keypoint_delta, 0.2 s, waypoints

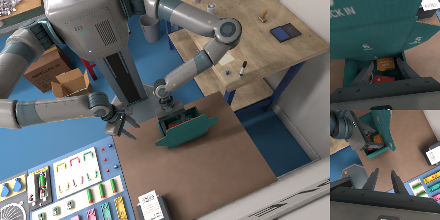R -236 814 326, 24 97 -2, -23 4 -97, 46. L -51 934 355, 19 86 -48, -93 0 -37, 86. Base. Camera 999, -11 88 46, 99 12 0

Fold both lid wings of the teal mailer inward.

R505495495501500499517495496 L562423536476519546480504480 B500501500
